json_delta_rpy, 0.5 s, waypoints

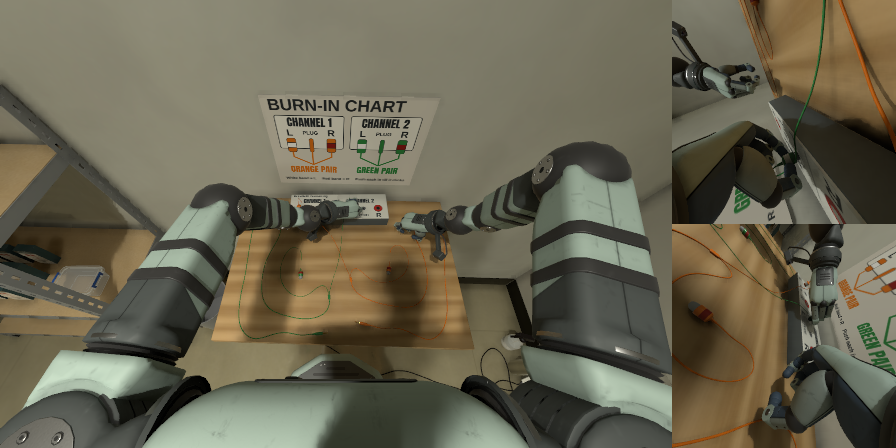R 525 -223 37, 12 -8 -99, 54 84 0, 13, tips 14 21 91, 14 57 92, 5 37 62, -9 34 56. L 628 -46 58, 83 -14 -53, 16 99 -1, 3, tips 14 -27 90, 16 -49 92, 5 -38 54, -8 -36 48. Base. Head 0 57. Camera 126 -1 724, 54 0 -84, 0 -100 0

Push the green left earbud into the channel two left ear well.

{"right": {"position": {"x": 0.0, "y": -0.1, "z": -0.1}, "thumb": {"thumb_x": -0.1, "thumb_y": 0.2, "thumb_z": 0.0}, "index": {"index_x": 0.0, "index_y": -0.2, "index_z": -0.1}, "middle": {"middle_x": 0.0, "middle_y": 0.0, "middle_z": -0.4}, "ring": {"ring_x": 0.0, "ring_y": -0.1, "ring_z": -0.3}}, "left": {"position": {"x": -0.5, "y": -0.4, "z": -7.6}, "grip": 0.00, "thumb": {"thumb_x": 0.7, "thumb_y": -5.0, "thumb_z": -2.1}, "index": {"index_x": 1.0, "index_y": 5.1, "index_z": -2.1}, "middle": {"middle_x": 0.0, "middle_y": 0.0, "middle_z": -0.1}, "ring": {"ring_x": 0.0, "ring_y": 0.0, "ring_z": -0.1}}, "base": {"forward": -0.2, "left": 0.2, "turn_left": 0.0}}
